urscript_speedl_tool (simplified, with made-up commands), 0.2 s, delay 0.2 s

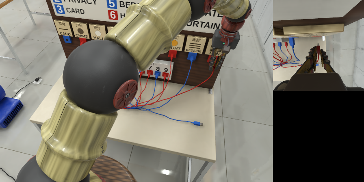R 356 587 685, 3 99 11, 97 0 -24, 12. Camera 820, -1 74 67, 100 1 0

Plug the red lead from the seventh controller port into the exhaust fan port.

speedl(in_tool([0.000, 0.000, 0.000, 0.00, 0.00, 0.00]), a=5)
rq_move(255)
